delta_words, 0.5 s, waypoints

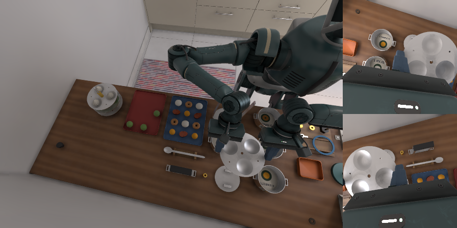R 143 603 99, -11 86 -50, -98 -1 19, 0. L 320 605 68, -5 87 -50, -99 3 16, 0. Base. Camera 833, -5 93 37, 100 6 0

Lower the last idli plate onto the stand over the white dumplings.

R right 7 near 1 ccw 1 tipright 1 L left 7 up 1 away 3 cw 1 tipleft 1 open 1 B489463468
